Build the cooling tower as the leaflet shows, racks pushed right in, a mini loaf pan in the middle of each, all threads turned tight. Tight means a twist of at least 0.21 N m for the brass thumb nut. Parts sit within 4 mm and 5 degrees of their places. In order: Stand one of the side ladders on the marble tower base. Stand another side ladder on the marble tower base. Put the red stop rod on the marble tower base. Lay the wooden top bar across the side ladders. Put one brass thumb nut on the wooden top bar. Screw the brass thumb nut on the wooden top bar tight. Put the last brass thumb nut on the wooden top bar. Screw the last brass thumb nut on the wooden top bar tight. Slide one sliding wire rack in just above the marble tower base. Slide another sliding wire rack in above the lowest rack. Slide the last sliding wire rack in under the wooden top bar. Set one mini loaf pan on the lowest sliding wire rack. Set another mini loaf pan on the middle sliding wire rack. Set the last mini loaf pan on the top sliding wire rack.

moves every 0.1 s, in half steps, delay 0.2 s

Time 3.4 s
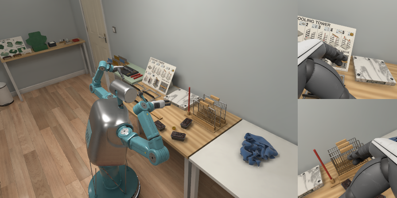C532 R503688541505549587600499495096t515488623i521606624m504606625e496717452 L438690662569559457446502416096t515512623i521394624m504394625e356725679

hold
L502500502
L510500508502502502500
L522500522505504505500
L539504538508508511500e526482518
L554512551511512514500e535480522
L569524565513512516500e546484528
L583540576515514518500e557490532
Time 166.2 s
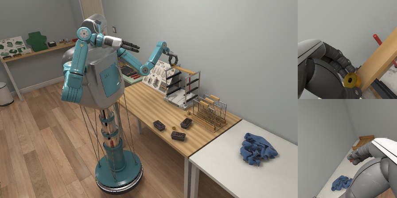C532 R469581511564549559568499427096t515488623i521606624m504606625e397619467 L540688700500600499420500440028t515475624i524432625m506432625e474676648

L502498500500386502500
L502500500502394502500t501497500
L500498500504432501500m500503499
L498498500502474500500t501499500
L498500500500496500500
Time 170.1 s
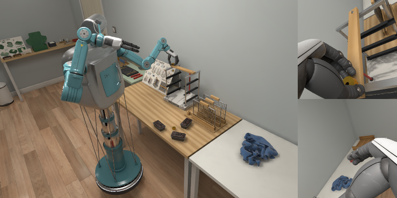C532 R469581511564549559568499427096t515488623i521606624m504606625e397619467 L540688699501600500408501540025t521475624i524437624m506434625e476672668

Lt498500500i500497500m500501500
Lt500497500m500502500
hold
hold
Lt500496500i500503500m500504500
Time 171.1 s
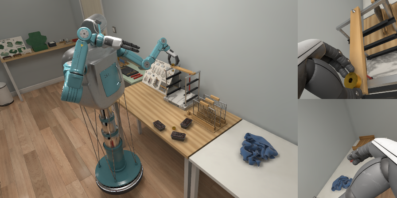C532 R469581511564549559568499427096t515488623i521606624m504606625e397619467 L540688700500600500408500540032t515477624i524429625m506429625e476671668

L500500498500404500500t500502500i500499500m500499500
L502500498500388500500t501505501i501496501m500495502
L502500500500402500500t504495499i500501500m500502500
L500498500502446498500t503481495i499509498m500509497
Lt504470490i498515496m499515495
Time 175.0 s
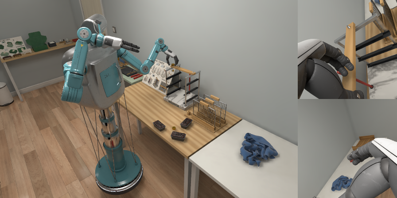C532 R469581511564549559568499427096t515488623i521606624m504606625e397619467 L536683684506600505408504539040t516481624i524425625m506426626e473677657

L462540405494510503500e423546504
L463544407493510505500e425536514
L463550411494512509500e429528523
L465552419496512509500e438522528
L472544438495510507500e452514525
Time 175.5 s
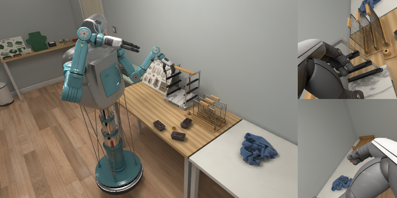C532 R469581511564549559569499427096t515488623i521606624m504606625e397619467 L526693658505600503411503546040t516481624i524426625m506426626e454689654

L482534459497506505500e469508518
L492518481e485502509
Le496500503
L500500500498500500500
hold
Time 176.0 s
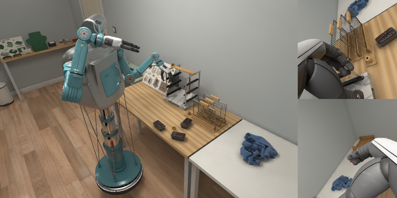C532 R469581511564549559568499427096t515488623i521606624m504606625e397619467 L521701646500600501414500551040t516481624i524426625m506426626e443693659

B502499500
B510494501
B523486502
B536479502
B544475502
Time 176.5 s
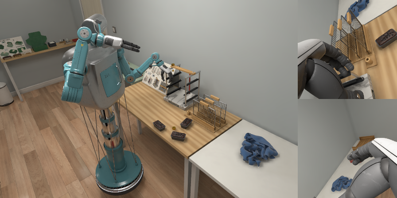C532 R470581509564549559569498427096t515488623i521606624m504606625e398619466 L522701645501600500414501551040t516481624i524426625m506426626e444692658

B548473502
B547474502
B541477502
B532482502
B519489501
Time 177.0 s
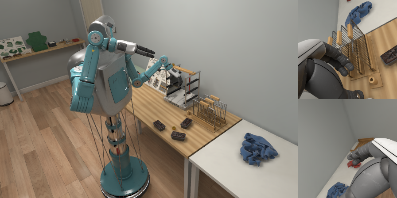C532 R487581488563549560569499428096t515488623i521606624m504606625e416619444 L538701624500600500414500551040t516481624i524426625m506426626e460692636

hold
hold
hold
hold
hold
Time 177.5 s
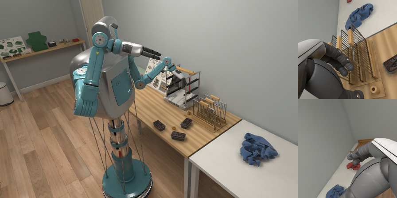C532 R493581481563549560569499428096t515488623i521606624m504606625e422619436 L543701617500600500414500550040t516481624i524426625m506426626e466692628

hold
hold
hold
hold
hold
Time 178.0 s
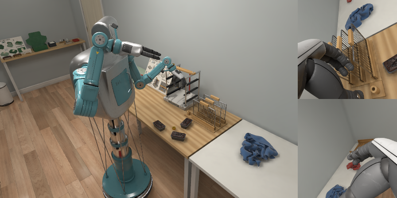C532 R493581481563549560569499428096t515488623i521606624m504606625e422619436 L544701617500600500414500550040t516481624i524426625m506426626e466692628

L521500480510498498500e513494514
L543500458519498494500t500501500e532490510
L564500439529496491500
L576500427533496490500i500499500m500499499
L579504421530498486500e561476466
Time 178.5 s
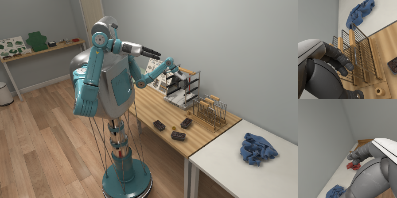C532 R493581481563549560569499428096t515488623i521606624m504606625e422619436 L550702611503600509413498549040t516481624i524426625m506426626e469691630

L577508421525498481500m500499500e552476474
L575514423518500478500
L573516422514502477500e540478462
L570522418510504478500e538476473
L566530419507506474500t500501500i500499500m500499500e536474477
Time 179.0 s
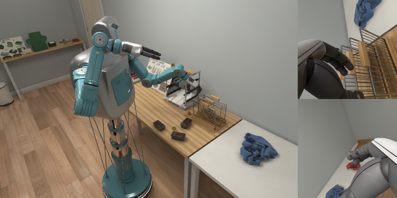C532 R493581480563549560569499428096t515488623i521606624m504606625e422619436 L571704592516593533412498547042t515482624i524425625m506425625e484686621

L561538422505508473500e533476480
L553544421501510473500e531476478
L531560423493514475500e513490483
L504574430488518478500
L469582451483520487500
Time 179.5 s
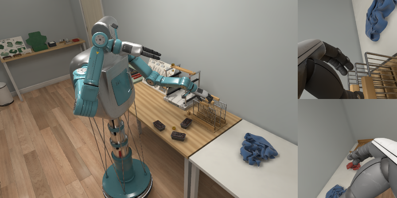C532 R493581480563549560569499428096t515488623i521606624m504606625e422619436 L588713571538585537416515552044t515482624i524424625m507424625e494679614

L444582472481520495500
L427578489482520501500
L420570498483518505500
L414564508486514511500
L411560514486512515500
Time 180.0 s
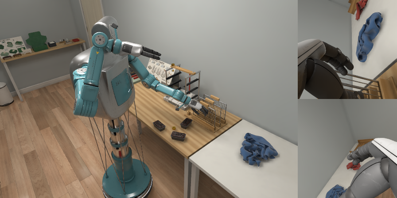C532 R493581480563549560569499428096t515488623i521606624m504606625e422619436 L578731561548585519426528561044t515482624i524424625m507424625e485685616

L410556520489510518500
L411552522489508520500
L411548524490508524500
L411546526493506528500
L416544528496502531500
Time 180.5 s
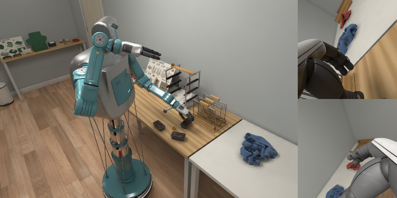C532 R493581480563549560569499428096t515488623i521606624m504606625e422619436 L552748565536593503429525566044t515482624i524424625m507424625e472690630

L421540527497498537500
L435532522499494539500
L452524517502494534500
L474514511502496520500
hold
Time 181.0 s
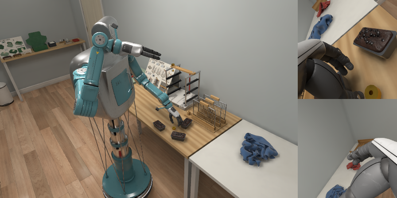C532 R493581480563549560569499428096t515488623i521606624m504606625e422619436 L531759572506600500424505565044t515482624i524424625m507424625e467689641

L498500500500500502500
hold
L502502500
L504514501
L502526500
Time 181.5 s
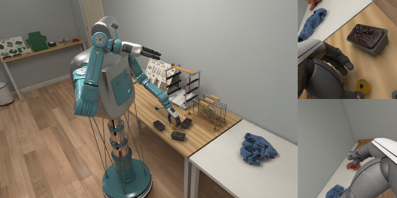C532 R493581480563549560569499428096t515488623i521606624m504606625e422619436 L528760572500600500423500564044t515482624i524424625m507424625e467689642

L500534500
L500534500
L500532500
L500528500
L500518500
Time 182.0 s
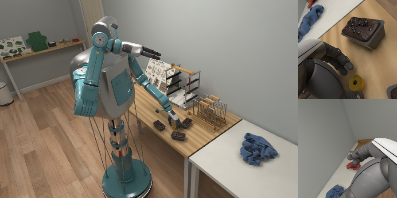C532 R493581480563549560569499428096t515488623i521606624m504606625e422619436 L528766573500600500423500564044t515482624i524424625m507424625e468690639

hold
hold
L500500500t500498500i500503500m500503500
Lt500495500i500505500m500505500
Lm500505500
Li500505500m500505500
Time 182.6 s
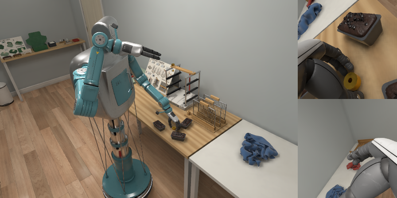C532 R493581480563549560569499428096t515488623i521606624m504606625e422619436 L528770572500600500423500564041t515482624i524425625m506425625e468690637

Lt500497500i500505500m500505500
Lt500497500i500505500m500505500
Lt500497500i500505500m500505500
Lt500497500i500505500m500505500
Lt499497500i500505500m500505500
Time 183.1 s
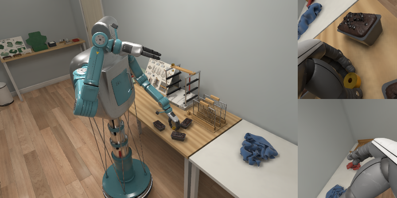C532 R493581480563549560569499428096t515488623i521606624m504606625e422619436 L528770572500600500423500564028t516476624i524433625m506433625e468690637

Lt499501500i499500500m500505500
Lt500496499i499502499m500502499
Lt501489498i499505499m500504498
Lt502483496i499507498m499505497
Lt501487497i499505498
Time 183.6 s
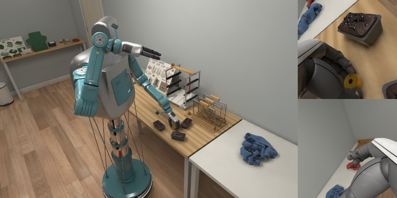C532 R493581480563549560569499428096t515488623i521606624m504606625e422619436 L529770572500600500423500564024t515476624i524436625m507437626e468690637

L500498500t501487497i499507498m500506498
L500482500i499508498
L500464500t501487497
L500458500
L500464498t502486497
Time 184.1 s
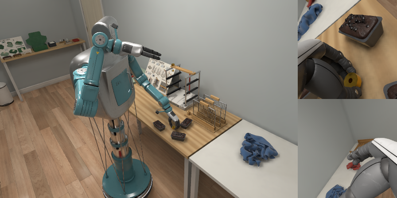C532 R493581480563549560569499428096t515488623i521606624m504606625e422619436 L528768573500600500423500564022t515474624i524437625m507438625e468690638

L500478500t502484496i499509498m499507497
Lt502482495i498510497m499508497
hold
hold
L514484520500492502500
